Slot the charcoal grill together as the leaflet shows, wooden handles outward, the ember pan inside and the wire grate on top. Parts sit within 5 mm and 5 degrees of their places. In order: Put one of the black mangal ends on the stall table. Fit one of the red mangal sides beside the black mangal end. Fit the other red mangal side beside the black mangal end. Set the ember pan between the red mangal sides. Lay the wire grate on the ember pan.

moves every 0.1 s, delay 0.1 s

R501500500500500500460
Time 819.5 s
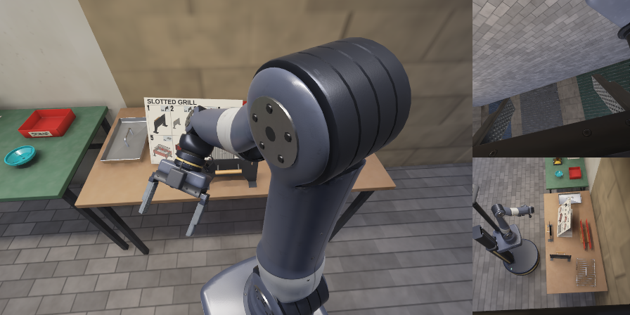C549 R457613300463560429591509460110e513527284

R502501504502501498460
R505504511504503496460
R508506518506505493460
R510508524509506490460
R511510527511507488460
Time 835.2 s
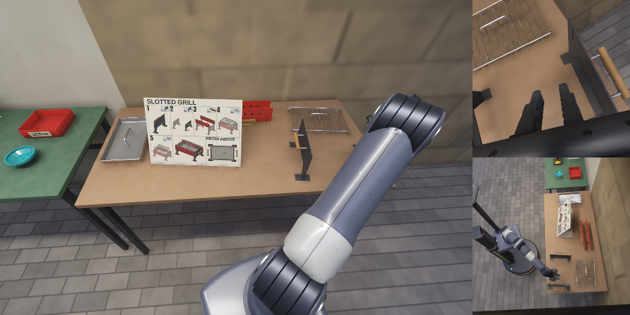C549 R631646412511584552598501478025e571564325

R464500503500507500500
R473500502499506500500
R480500501499504500500
R489500500
hold
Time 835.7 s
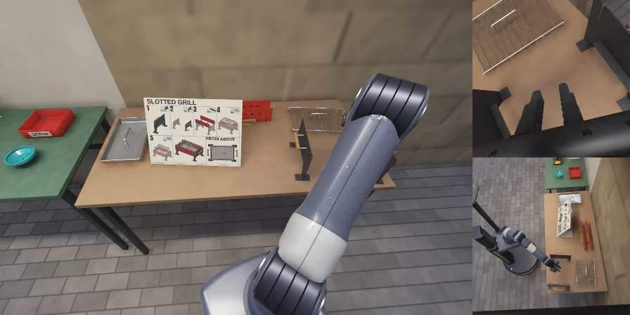C549 R614647414518585550594500466025e560555325

R499499499
hold
hold
B505502497
B514504493
B525507488
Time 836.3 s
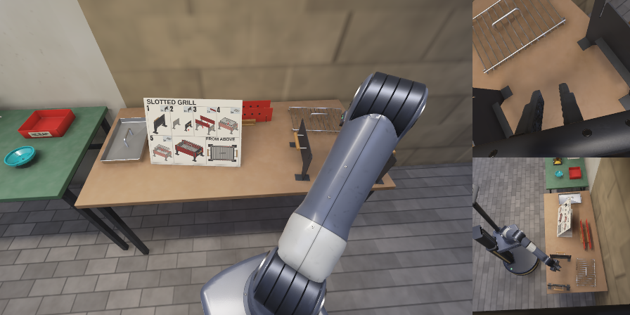C549 R613647414518585550594500466025e559555326

B534510484
B542513479
B550515476
B556516473
B560517471
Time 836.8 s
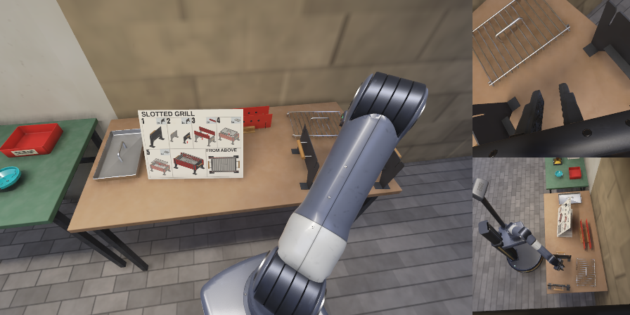C549 R613647414518585550594500466025e560555326

B564518469
B564519469
B562518469
B562518469
B556516473
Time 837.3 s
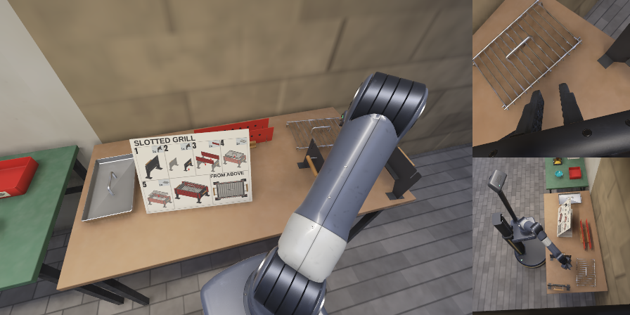C549 R613647414518585550594500466025e560555326

B551515475
B545513478
B536511482
R501499498 B528508486
B518506491
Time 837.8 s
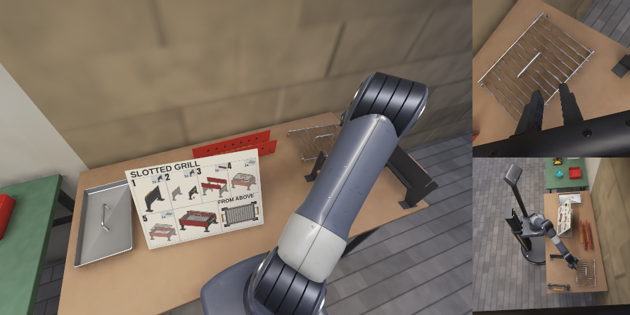C549 R613647414518585550594500466025e560555325

B508502497
hold
hold
hold
hold
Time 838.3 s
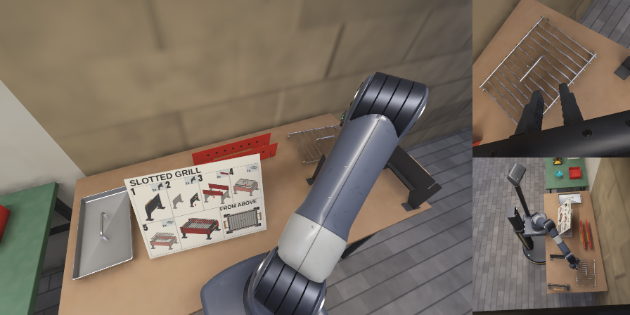C549 R613647414518585550594500466025e560555325

R488500500500503500536
R474502500500505500500
R461503500500507500500
R455504501500509500500
R451504502499510500500
